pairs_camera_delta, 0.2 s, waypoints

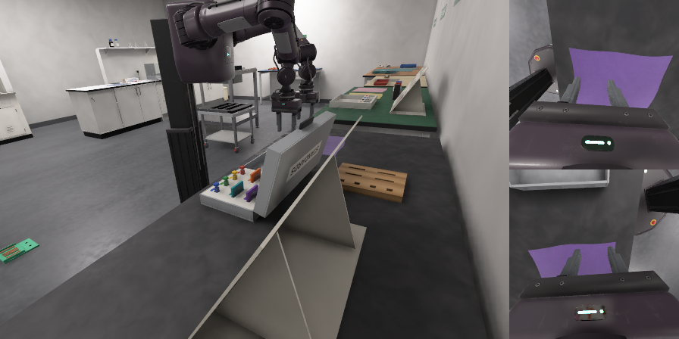R 131 -167 1039, 5 91 42, -87 -17 47, 50. L 244 -253 1219, 4 91 42, 87 18 -46, 50. Base. Camera 388, -5 -91 -42

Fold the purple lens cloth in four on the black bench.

R: position x=+41 y=+24 z=+5 rotation rx=+0.1 ry=+0.1 rz=-0.2 | L: position x=+41 y=+21 z=+6 rotation rx=+0.1 ry=-0.3 rz=-0.6 | base forward=+0 left=+0 turn_left=+0.0
